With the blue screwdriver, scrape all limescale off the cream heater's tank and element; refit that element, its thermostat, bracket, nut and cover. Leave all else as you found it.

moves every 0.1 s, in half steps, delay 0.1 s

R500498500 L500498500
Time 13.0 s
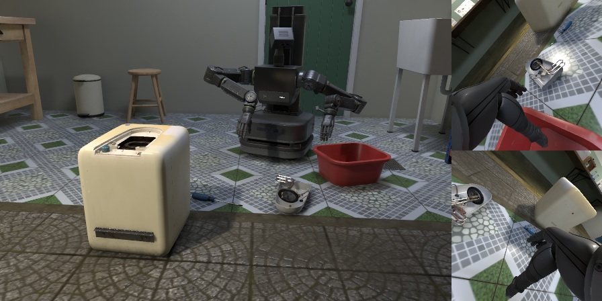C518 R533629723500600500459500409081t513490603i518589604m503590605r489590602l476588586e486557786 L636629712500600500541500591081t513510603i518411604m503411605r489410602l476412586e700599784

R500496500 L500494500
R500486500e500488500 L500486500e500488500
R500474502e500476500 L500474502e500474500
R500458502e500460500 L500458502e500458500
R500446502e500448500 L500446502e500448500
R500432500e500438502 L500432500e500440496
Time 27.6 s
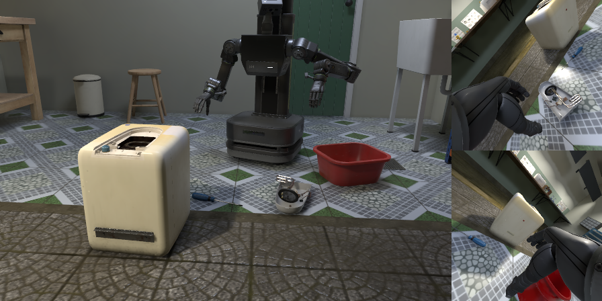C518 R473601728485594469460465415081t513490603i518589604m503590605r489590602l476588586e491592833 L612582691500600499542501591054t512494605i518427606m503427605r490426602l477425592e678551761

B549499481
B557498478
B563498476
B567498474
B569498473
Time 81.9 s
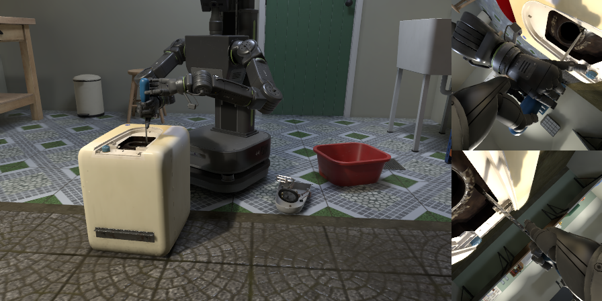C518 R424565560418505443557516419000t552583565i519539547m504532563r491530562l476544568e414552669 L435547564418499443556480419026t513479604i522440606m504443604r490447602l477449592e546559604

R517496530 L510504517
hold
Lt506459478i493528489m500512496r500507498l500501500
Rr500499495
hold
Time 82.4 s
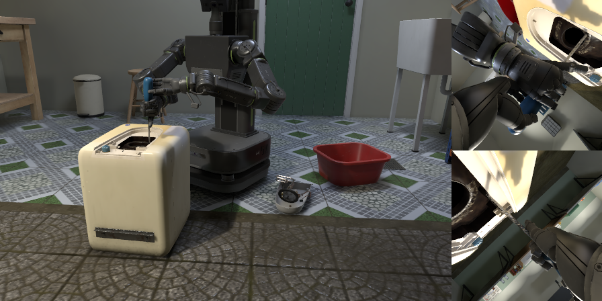C518 R425565563418505444556516419000t552583565i519539547m504532563r491530562l476544568e412552671 L437547568418499443556479420025t513479604i515440606m503442604r489446602l477448592e550559605

L496502496
R503498508 L496502498
R502500518 L495502506
R501500528 L494502515t505459478i503528489l500499500
R498500536 L491502525
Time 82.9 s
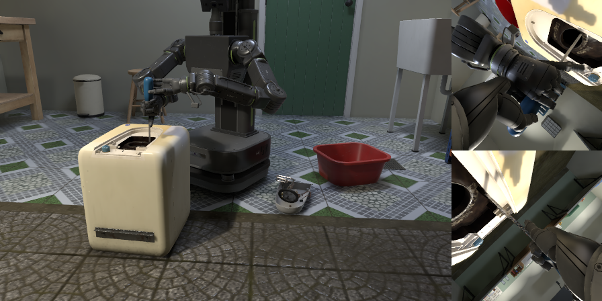C518 R425565564418506444557516419000t552582565i519539547m504532563r491530562l476544568e412552671 L437547568418498443555478420025t513479604i514440605m503442604r488447602l477449592e550559604

R493500540 L487504527
R489500541 L483504526
R485500539 L479506524t504459478i500528490l500501500
R482500536 L475506521t506459478i500528489
R478500534 L472504519
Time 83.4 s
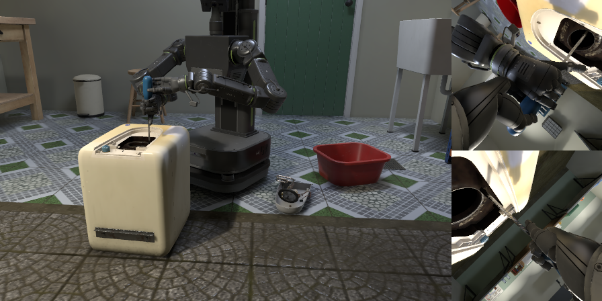C518 R423565570418506444556516419000t553582565i519539547m504532562r491530562l476544568e407554675 L435547574418498443556478420025t512479604i513441605m503442604r489447602l477448592e551559605

R477500528 L468502518
R473500525 L466502516
R471500521 L464502512
R470500519 L463502510
R468500514 L461502506
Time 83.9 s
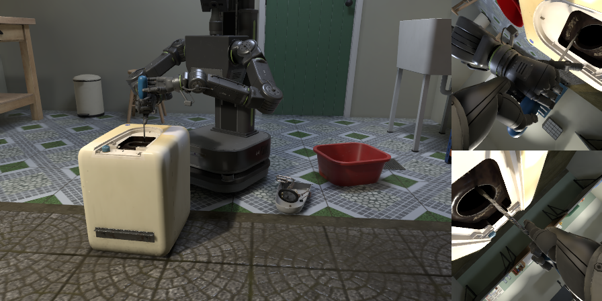C518 R418565574418507443557517420000t553582565i519539547m504531562r491530562l476544568e402554679 L429547578418498443555478420025t513479604i512441605m503442604r489447602l477449592e547559604

R469500510 L460502501
R467500506 L460502497t504459477i504528489m501512496l500499500
R467500504 L460502495
R468498500e487494511 L461502491
R466498496e487490507 L461506485i498528489r501505498
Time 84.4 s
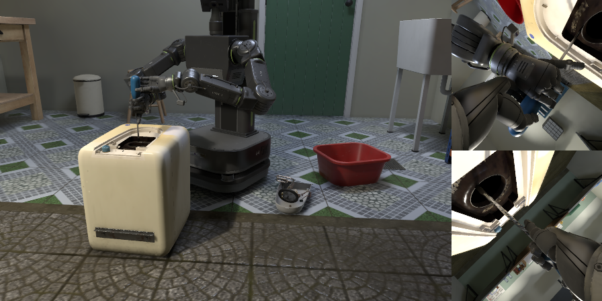C518 R411565574418507443557517420000t553582565i519539547m504531562r491530562l476544568e398553682 L422547579418498443556479420025t514480604i520440606m503443604r489448602l477448592e540560603

R467500492m500500494 L464506482
R469500488 L466506478
R474498485 L469504474
R478498479 L473504473
R483498476 L477504469
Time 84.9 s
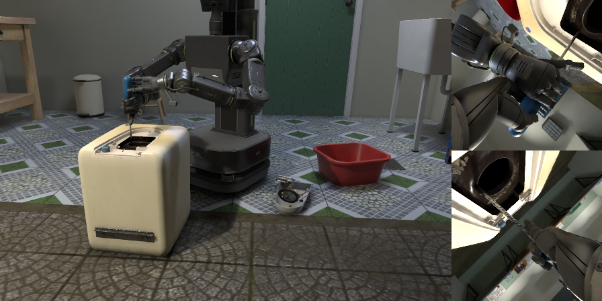C518 R405565572418507443557517420000t553582565i519539547m504531562r491530562l476544568e397551682 L416547576418499443555479420025t514479604i516440606m503443604r489447602l477448592e533560603

R487498474 L482504468
R492498481 L487504474e480492496
Lt502459477r501504499l500501500
hold
hold
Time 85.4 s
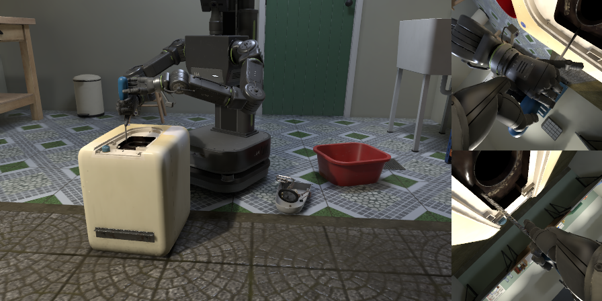C518 R402565567418507443557517420000t554582565i519539547m504531562r491529562l476544568e399550680 L414547571418499443556479420025t514479604i516440606m503443604r489448602l477448592e529559602

hold
R503498492 L498502486t501459478l500499500
R504498482 L499502476
R507498475 L502502466
R513498471 L506502464
R517498472 L510502465
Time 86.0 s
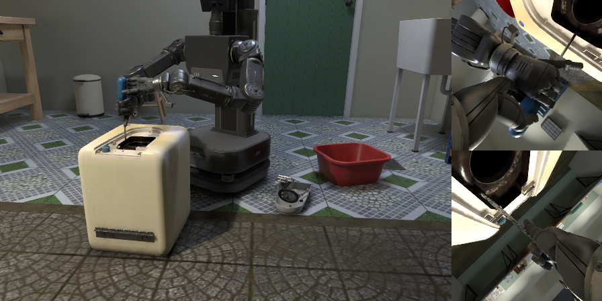C518 R402565565418507443557517420000t554581565i519539547m504531562r491529562l476544568e400549678 L414547569418499443556479420025t514479604i516440606m503443604r489448602l477448592e529559602

R523498472 L516502466
R527498477r500500495 L520502470
R531498479 L524502471t499459477r500504499l500501500
R534498482 L525502475
R536498484 L529502477
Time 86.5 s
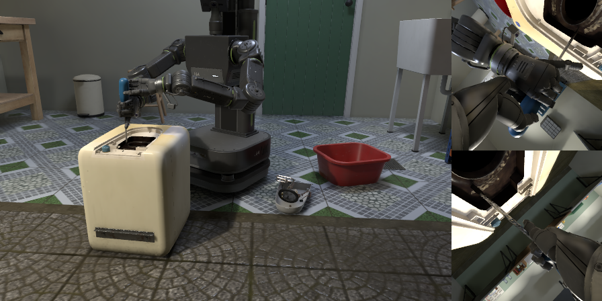C518 R405565559418506443557517420000t554581566i519539546m504531562r491529561l476544568e406549673 L417547563418499443556479420025t514479604i516440606m503443604r489448602l477448592e529559602

R540498488 L530502481
R539498492 L532502486
R541498497 L531500490
R540496501 L533500492
R542496503e513498491 L533500496
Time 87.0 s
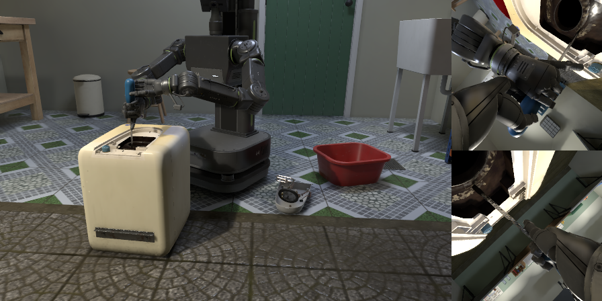C518 R412565556418506443557517419000t554581565i519539547m504531562r491529561l476544568e411549670 L423548560418499443556479420025t513479604i516440606m503443604r489448602l477449592e534559602

R541496507e509494493 L534500498
R541496511e503490494 L534500502t499459478i501529489l500499500
R541496515e500492496 L532500506
R538498518e498496500 L531500510
R536498522 L529500513
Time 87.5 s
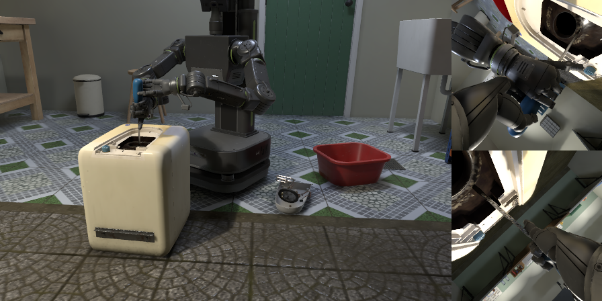C518 R418565557418506443557517419000t554581565i519539547m504531562r491529561l476544568e413548668 L430548561418499443556478420025t512479604i514440605m503442604r489447602l477448592e540560603

R533498526 L526500517
R531498532 L522500521t500459478i503530488r501505498l500501500e532494504
R526498535 L517500524
R522498535 L513500526
R515500530 L508500519
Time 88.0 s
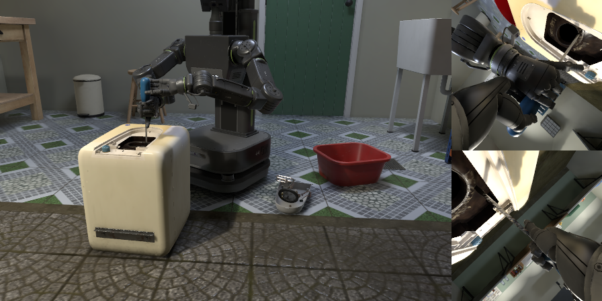C518 R424565560418506443557516419000t553582565i519539547m504531562r491529561l476544568e412548669 L435547565418499443556478420026t511479604i515440606m503442604r489447602l477448592e547559604

R512500519
hold
hold
hold
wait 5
R496498498 L489500489
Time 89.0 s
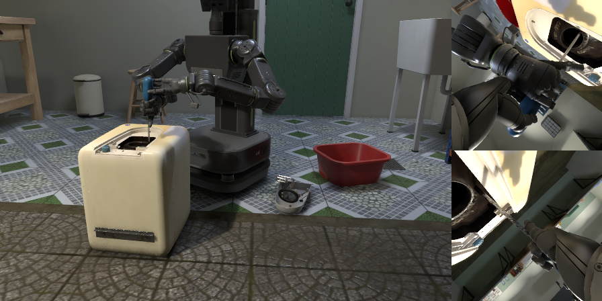C518 R425565563418506443557516419000t553582565i519539547m504531562r491529561l476544568e410549670 L437547568418499443556479420026t511479604i515440606m503442604r489447602l477449592e550559604

R489498491 L482500480
R482498484 L475500473
R476498481 L471500472t499459478r501504499l500499500
R474498483 L467500474
R471498487 L464500478
